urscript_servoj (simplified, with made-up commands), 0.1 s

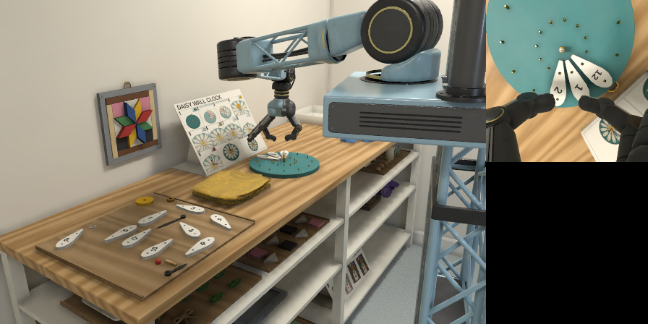R joints 17 99 -81 77 99 80 -115, 530 -635 91, 2 1 -100, 94 34 3, 33, tips 0 -29 158, 30 125 157, 0 27 161, -30 125 157. Torso joints 744. Base. Camera 4 1023 583, 37 -87 -32, -93 -38 -3
servoj([0.2920, 1.7345, -1.4217, 1.3390, 1.7220, 1.4000, -2.0070])
rq_move(200)
set_thumb([0.000, -0.029, 0.158])
set_index([0.030, 0.125, 0.157])
set_middle([0.000, 0.027, 0.161])
set_ring([-0.030, 0.125, 0.157])
set_torso([0.744])
set_base([0.000, 0.000, 0.0000])

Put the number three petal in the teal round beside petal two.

servoj([0.1575, 1.7216, -1.4091, 1.4948, 1.7308, 1.4221, -2.1322])
rq_move(201)
set_thumb([0.000, -0.028, 0.158])
set_index([0.030, 0.125, 0.156])
set_base([0.000, 0.000, -0.0001])
